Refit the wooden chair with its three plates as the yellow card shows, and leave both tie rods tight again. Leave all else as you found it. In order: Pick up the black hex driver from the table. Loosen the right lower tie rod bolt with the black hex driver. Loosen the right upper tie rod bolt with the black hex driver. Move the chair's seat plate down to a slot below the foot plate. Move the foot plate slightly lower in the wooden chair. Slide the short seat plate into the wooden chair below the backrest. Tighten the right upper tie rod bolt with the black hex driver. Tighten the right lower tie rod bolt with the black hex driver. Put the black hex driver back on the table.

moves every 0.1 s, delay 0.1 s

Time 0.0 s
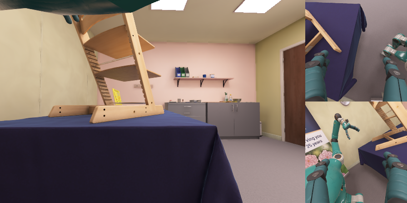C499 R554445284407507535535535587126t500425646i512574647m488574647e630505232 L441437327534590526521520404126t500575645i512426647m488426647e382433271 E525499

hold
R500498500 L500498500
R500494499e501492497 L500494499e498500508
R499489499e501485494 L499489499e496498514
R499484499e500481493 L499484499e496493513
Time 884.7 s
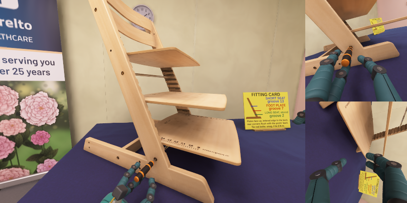C509 R596531323474550583484413547046t500468645i512531647m488531646e639464216 L495568330551500586583529452032t500514650i512451656m488479658e429559214 E500509

Lt500492497i500496498m500488500
Lt500497499i500502499m500489499
Lt500499501i500504499m500489499
Lt500499499i500499498m500489498
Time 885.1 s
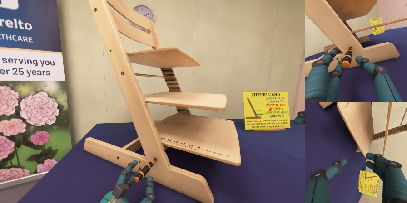C509 R596531323474550583484413547046t500468645i512531647m488531646e639464216 L495567330551499586583529452034t500507647i512445653m488467658e429559215 E500509

Lt500498497i500496497m500490498
L499501499i500497497m500490497
L499501497i500499497m500490497
L498500494t500500499i500502498m500490496
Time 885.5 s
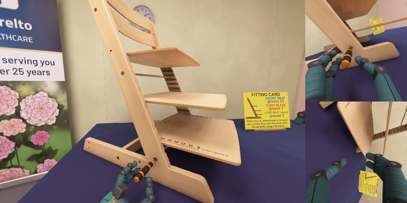C509 R596531323474550583484413547046t500468645i512531647m488531646e639464216 L495568330551500586583529452038t500506645i512445650m488455656e429559215 E500509

L495500489i500504498m500490496
L493500484500500499500i500506498m500490495
L491500481499500497500i500505498m500492495
L490498482497499494500i500503499m500497497
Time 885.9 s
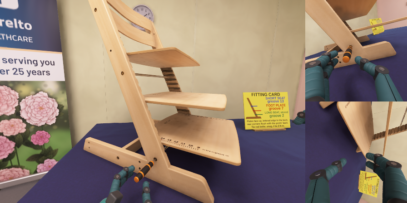C509 R596531323474550583484413547046t500468645i512531647m488531646e639464216 L493568325551500586583529452041t500505644i512449648m488445651e427560210 E500509

L492496486493498488500m500502498
L496495491490497482500m500506499
L498494496486497477500m500507499
L500493499484497473500m500505499
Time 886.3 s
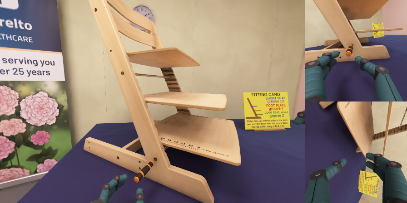C509 R596531323474550583484413547046t500468645i512531647m488531646e639464216 L490566319548499588587509452040t500505644i512452647m488444648e427560202 E500509

L500493501483498471500
L499494501483498471500
L498494501483499471500e511501495
L497494502483499471500e509501497
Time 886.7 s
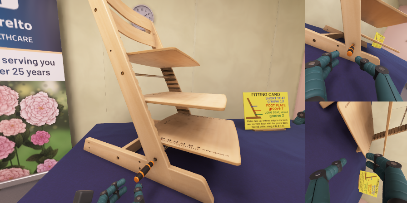C509 R596531323474550583484413547046t500468645i512531647m488531646e639464216 L489563319546502589582460458038t500505644i512452647m488449647e434561198 E500509

L496495503483499471500e512500497
L496495503483500470500e515500497
L496496502483500470500e517500497
L495498502483499471500e519500497
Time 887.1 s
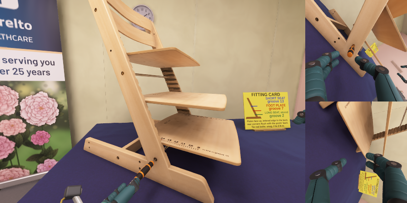C509 R596531323474550583484413547046t500468645i512531647m488531646e639464216 L488561320547504588554420474038t500505644i512452647m488449647e439561197 E500509

L495497503483499471500e519499499
L495498504483500471500e512499501
L494499504484500471500e504500503
L494500504483499471500e497500504
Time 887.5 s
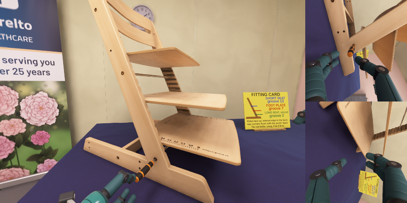C509 R596531323474550583484413547046t500468645i512531647m488531646e639464216 L486560321549505587513401498038t500505644i512452647m488449647e446561196 E500509

L494501503483499471500e499500503
L494501503483499471500e502500503
L496504502485500474500e502500503
L496502503487500478500e501500503
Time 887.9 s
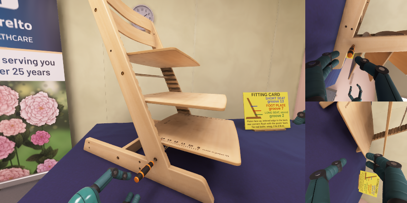C509 R596532323474550583484413547046t500468645i512531647m488531646e639464216 L483560323551505586469408523038t500505644i512452647m488449647e446561198 E500509

L497501502491500484500e502500502
L498501501494499490500
L499500501497499495500
L500500500
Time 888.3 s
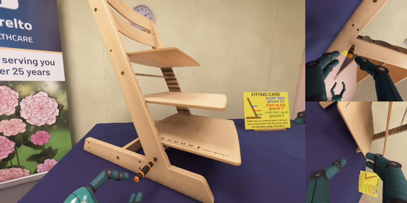C509 R596531323474550583484413547046t500468645i512531647m488531646e639464216 L482561323552504585447423536038t500505644i512452647m488449647e447561199 E500509

hold
hold
L501500503
L501499507
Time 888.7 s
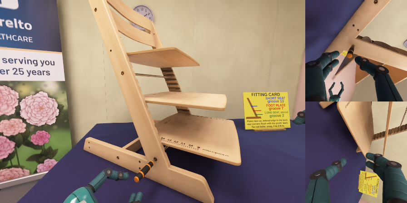C509 R596531323474550583484413547046t500468645i512531647m488531646e639464216 L482561324552504585446424536038t500505644i512452647m488449647e447561199 E500509

L502499512500501501500
L504499515
L507500517
L509501517
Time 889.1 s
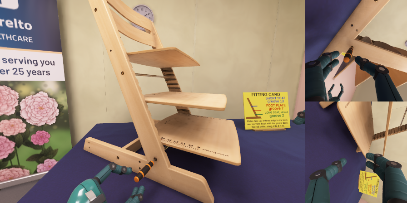C509 R596531323474550583484413547046t500468645i512531647m488531646e639464216 L483561329553504585447423537038t500505644i512452647m488449647e447561204 E500509

L509501515
L507501512
L505501507
L503501504
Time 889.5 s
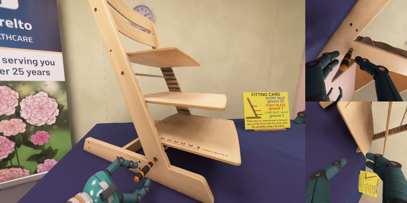C509 R596531323474550583484413547046t500468645i512531647m488531646e639464216 L487561335553504585447423536038t500505644i512452647m488449647e449560210 E500509

hold
hold
hold
Lt500481499i500522508m500523508
Lt500463492i500536509m500538509
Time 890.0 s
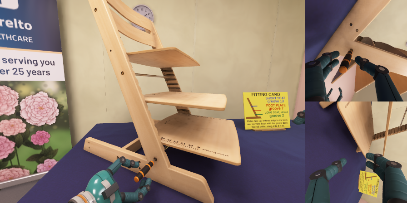C509 R596531323474550583484413547046t500468645i512531647m488531646e639464216 L487561336553504585447423536037t500505644i512452647m488450647e449560211 E500509

Lt500459487
hold
Lt500471482i500511500m500530499
Lt500470480m500533498
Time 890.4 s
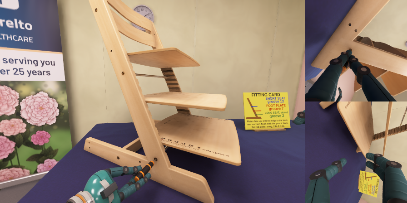C509 R596531323474550583484413547046t500468645i512531647m488531646e639464216 L487561336552504585447423536001t500488648i512482657m488459657e449560211 E500509

Lt500468479m500536498
Lt500465475i500510498m500540497
Lt500464473i500513498m500544496
Lt500462470i500514497m500549495
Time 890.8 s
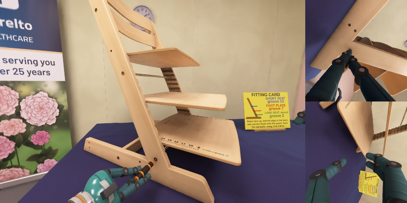C509 R596531323474550583484413547046t500468645i512531647m488531646e639464216 L486561336551503586446423535001t500487647i512482657m488456657e450560211 E500509

L504502501t500461470m500552493
L502501501499502501500t500460468i500511498m500555491
L501500502t500460468i500507499m500558490
Lt500459466i500505499m500560488
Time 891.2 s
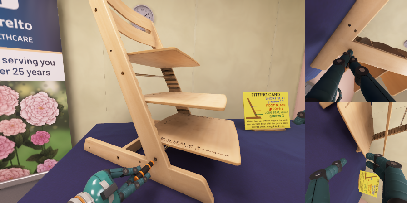C509 R596531323474550583484413547046t500468645i512531647m488531646e639464216 L486561336551503586446423534000t500487648i512484657m488459657e450560210 E500509

Li500507499m500562487
Lt500459464m500561487
Lt500458463i500507499m500563486
Lt500458462m500563485
Lm500564485
Lt500457460e489501504
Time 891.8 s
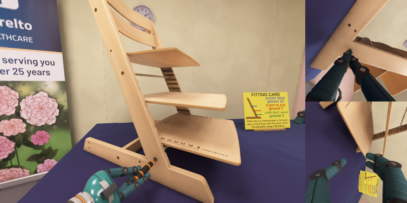C509 R596531323474550583484413547046t500468645i512531647m488531646e639464216 L486561336551503586447423535000t500488648i512483657m488460657e450560210 E500509

Li500506499m500564484e477501506
Lt500457458m500565483e470501508
Le468500509
L500500502t500456457m500566482e470499510
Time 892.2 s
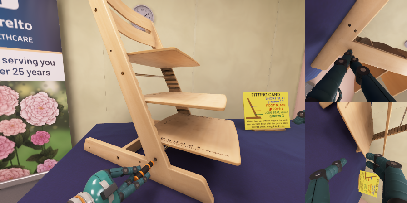C509 R596531323474550583484413547046t500468645i512531647m488531646e639464216 L486561335551504586447423535000t500488648i512483657m488460657e443560211 E500509

Lt500456456e477498509
Lt500456455m500567481
Lt500456454i500505499m500566482
Lm500567481
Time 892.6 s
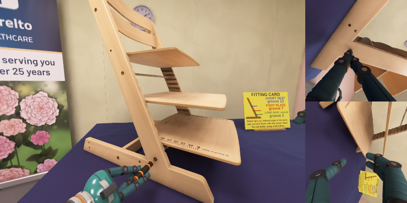C509 R596531323474550583484413547046t500468645i512531647m488531646e639463216 L486561335551504586447423535000t500488648i512483657m488460657e435560213 E500509

Lm500566482
Li500505499m500566481
L503499501502501505500t500456454m500566482
L507498501505501511500t500457454m500566481e508500500
L507498501505502511500e508500501
Lt500457454m500566481e504500502
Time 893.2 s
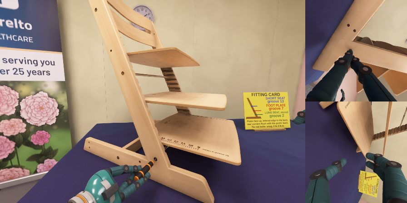C509 R596531323474550583484413547046t500468645i512531647m488531646e639464216 L487560335551504586453418532000t500488648i512484657m488461657e437560213 E500509

Lt500457454
Lt500458455
Lt500456452
L506499501503501505500t500457453
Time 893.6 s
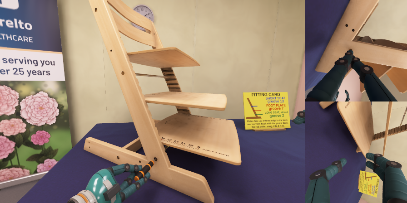C509 R596531323474550583484413547046t500468645i512531647m488531646e639463216 L488560335551505586457415531000t500489648i512485657m488462657e438560213 E500509

L507498501506502511500t500459458e506499501
L507499501506502511500e508499501
Lt500459459e503500502
L506500502t500460460
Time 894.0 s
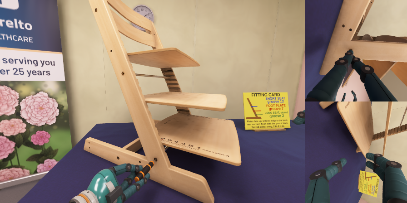C509 R596531323474550583484413547046t500468645i512531647m488531646e639464216 L488560335550505586468409524000t500489648i512485657m488462657e440560212 E500509

Lt500460461
Lt500461462i500504499
L504500503
L502500503t500462463
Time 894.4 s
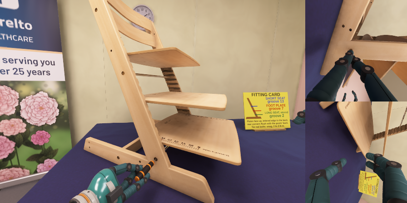C509 R596531323474550583484413547046t500468645i512531647m488531646e639463216 L488560335550505586468409524000t500490648i512485657m488462657e440560212 E500509

L501500503t500462464
Lt500463465i500504499
Lt500463466
Lt500464467
Lt500464468i500504499
Lt500465469i500499500
Li500504499
Lt500465469i500499500e495499504
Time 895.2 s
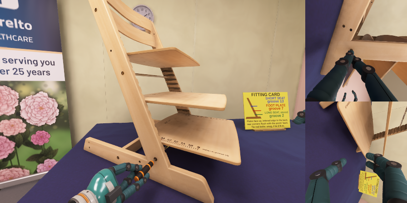C509 R596531323474550583484413547046t500468645i512531647m488531646e639463216 L488560335551506586468409525000t500491648i512486657m488463657e439560212 E500509

Li500504499e490499506
Li500499500
Lt500465470i500504499
Li500499500
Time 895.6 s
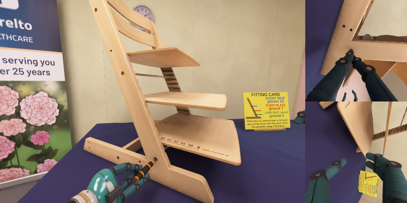C509 R596531323474550583484413547046t500468645i512531647m488531646e639463216 L488560335551506586468409525000t500491648i512486657m488464657e437560213 E500509

Li500504499
Li500499500
Li500504499
L502498503501500502500t500465470i500499500
L505497502505500508500i500504499
L508497502507501511500i500499500e506499502
L507497502505501508500i500504499
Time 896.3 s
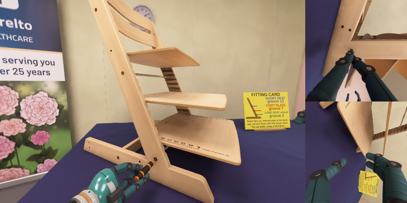C509 R596531323474550583484413547046t500468645i512531647m488531646e639463216 L489560335550506586475406521000t500491648i512487656m488464658e438560212 E500509

L506498503i500499500
Li500504499
Lt500466470i500499500
Li500504499
L503499504i500499500
L502499504i500504499
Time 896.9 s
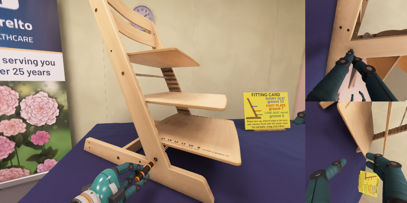C509 R596531323474550583484413547046t500468645i512531647m488531646e639464216 L489560335550506587480404519000t500491648i512487656m488464658e440560212 E500509

L502498504501501500500t500465471i500498500
Li500504499
Li500498500
Lt500464469i500504499
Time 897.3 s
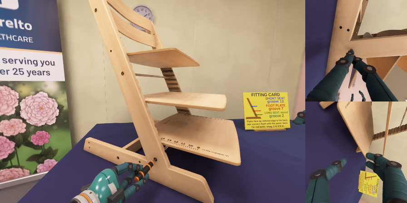C509 R596531323474550583484413547046t500468645i512531647m488531646e639464216 L489560335550506586480404519000t500492648i512487656m488464658e439560212 E500509

Li500498500
Li500504499
Li500498500
Li500504499e494500506
Li500498500
Lt500466472i500504499
Li500498500
Li500504499
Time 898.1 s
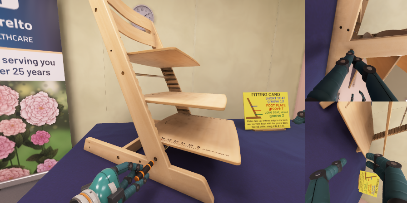C509 R596531323474550583484413547046t500468645i512531647m488531646e639463216 L489560335550506586480404519000t500492648i512487656m488464658e438560212 E500509

Li500498500
Li500504499
Lt500464470i500498500
L505498504503500504500i500504499
L508497503507501511500t500465471i500498500
L509497503507501511500i500504499
Li500498500
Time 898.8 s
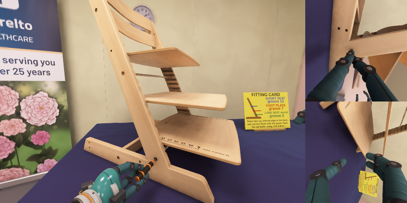C509 R596531323474550583484413547046t500468645i512531647m488531646e639463216 L490559334550507587490401514000t500492648i512488656m488464658e439560212 E500509

L506498504i500504499
Li500498500
Li500504499
L507498504503501504500t500466471i500498500
L509498504507501510500i500504499e496498507
L509498504507501510500i500498500e496498507
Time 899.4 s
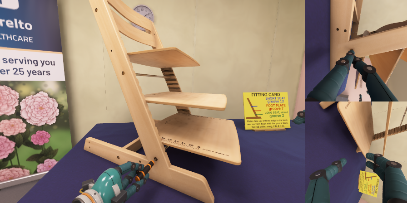C509 R596531323474550583484413547046t500468645i512531647m488531646e639463216 L490559334549507587495401511000t500492648i512488656m488464658e439560212 E500509

Li500504499e498499507
L507499505501501501500t500462474i500498500
Li500504499
Li500498500
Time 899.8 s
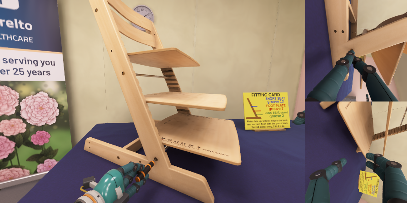C509 R596531323474550583484413547046t500468645i512531647m488531646e639464217 L491559334548507587504400505000t500492648i512488656m488465658e438560212 E500509

L508499505503501504500t500464475i500504499
L509499505506502511500t500466476i500498500
L510500505506502511500t500467477i500504499
Lt500466476i500499500
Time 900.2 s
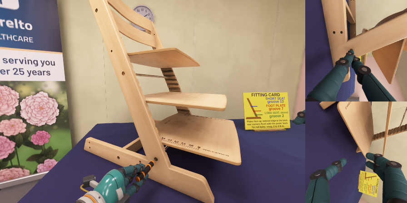C509 R596531323474550583484413547046t500468645i512531647m488531646e639464217 L491559334548506588512401501000t500491649i512487656m488464657e438560212 E500509

Lt500467476i500504499
Lt500465475i500499500
Lt500466476i500504499
L508500506502502504500t500464474i500499500
L509501505506502511500t500465475i500504499
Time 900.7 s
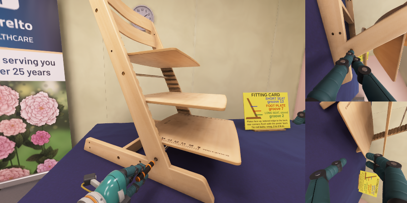C509 R596531323474550583484413547046t500468645i512531647m488531646e639464217 L492559333547506588517401498000t500491649i512487656m488464657e438560212 E500509

L509501505506502511500t500464474i500499500
L508501506502501506500i500504499
Lt500463473i500499500
Lt500464473i500504499
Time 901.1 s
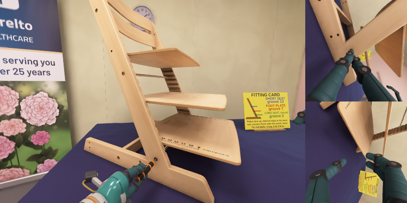C509 R596531323474550583484413547046t500468645i512531647m488531646e639464217 L492559333547506588528404492000t500491649i512487656m488464657e438560212 E500509

L506501506t500462472i500499500
L507501506502502504500t500463473i500504499
L508501505505502511500t500465469i500499500
L508501505505502511500t500463472i500504499
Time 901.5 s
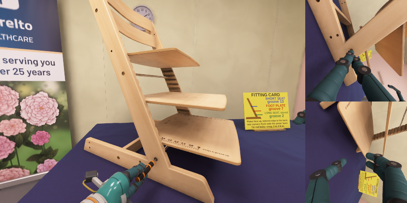C509 R596531323474550583484413547046t500468645i512531647m488531646e639464217 L492559333547505588532406489000t500491649i512487656m488464657e438560212 E500509

L507502506502502506500t500465468i500499500
L506501506t500464468i500504499
L506501506500501501500t500465468i500498500
Lt500463468i500504499
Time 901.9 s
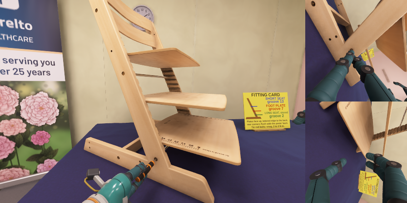C509 R596531323474550583484413547046t500468645i512531647m488531646e639464217 L493559333547506588539409485000t500491648i512488656m488464657e438560212 E500509

Lt500465470i500498500
L506501506502501504500t500463467i500504499
L507502505505502511500t500467472i500498500
L508502505505502511500t500466472i500504499
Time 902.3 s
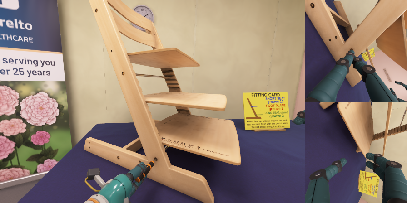C509 R596531323474550583484413547046t500468645i512531647m488531646e639464217 L493559333546506589543412483000t500491648i512488656m488464658e438560212 E500509

L507501506503501506500t500467472i500498501
L506501506t500468473i500504499
Lt500468474i500497501
Lt500469475i500502500
L506501506502502504500t500470476i500497501
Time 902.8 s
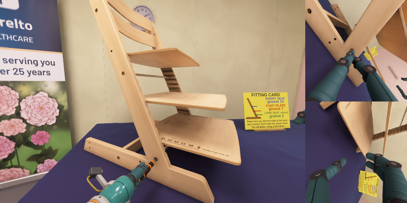C509 R596531323474550583484413547046t500468645i512531647m488531646e639464217 L494560332546506589550416480000t500492648i512489656m488465658e439560211 E500509

L508501505506502510500i500501500
L508501505506501511500i500501500
hold
Lt500469475
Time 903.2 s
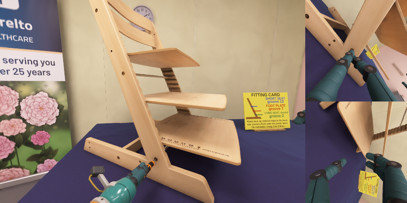C509 R596531323474550583484413547046t500468645i512531647m488531646e639464217 L494560332545506589559423475000t500492648i512488656m488465658e439560211 E500509

Lt500467474i500498500
Lt500468474i500501500
L506501506503502504500
L507502505506502511500t500470476i500502500
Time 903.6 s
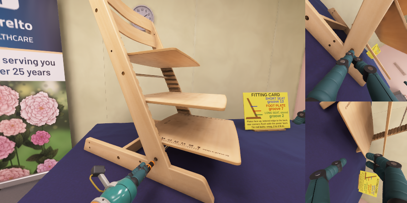C509 R596531323474550583484413547046t500468645i512531647m488531646e639464217 L494560332545506589560424475000t500492648i512488656m488465658e439560211 E500509

L507502506506502511500i500501500
Lt500468474
L506501506501501502500i500499500
Lt500470476i500501500
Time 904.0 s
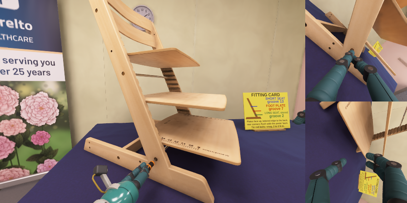C509 R596531323474550583484413547046t500468645i512531647m488531646e639464217 L495560332545505589568433470000t500492648i512488657m488466658e438560211 E500509

hold
L506501506502502505500t500469474i500502500
L507502506506502511500t500467474i500501500
L507503506506502511500t500470476
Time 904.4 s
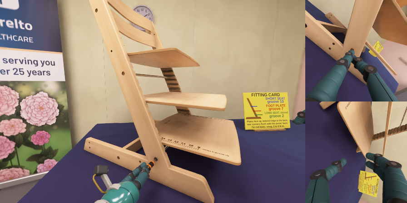C509 R596531323474550583484413547046t500468645i512531647m488531646e639464217 L495560332544505589570436469000t500493648i512488656m488466658e439560211 E500509

L506502506t500468474
hold
Lt500470476
hold
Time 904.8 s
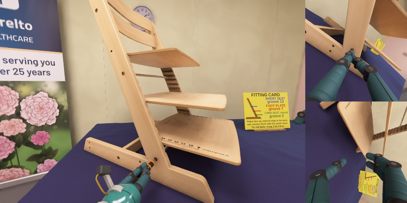C509 R596531323474550583484413547046t500468645i512531647m488531646e639464217 L495561332544505590575444466000t500492647i512488657m488466658e439560211 E500509

L506502506503501506500t500468474
L506503506507502512500t500467474
L506503506506502512500t500470476
Lt500468474
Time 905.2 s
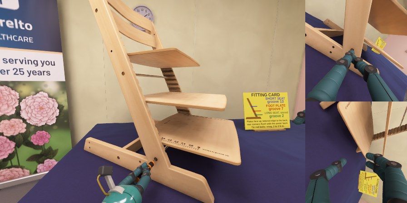C509 R596531323474550583484413547046t500468645i512531647m488531646e639464217 L496561332544504590579452463000t500493647i512488657m488466658e439560211 E500509

hold
Lt500470477
Lt500469476
L505502507503502506500t500468474
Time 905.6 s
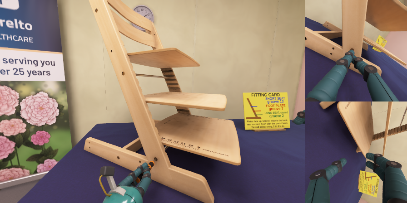C509 R596531323474550583484413547046t500468645i512531647m488531646e639464217 L496561331543504590582456463000t500493647i512488657m488466658e439560211 E500509

L506504506507502512500
L506504506506501512500t500470476i500501500
L505502507503501507500t500468474
hold
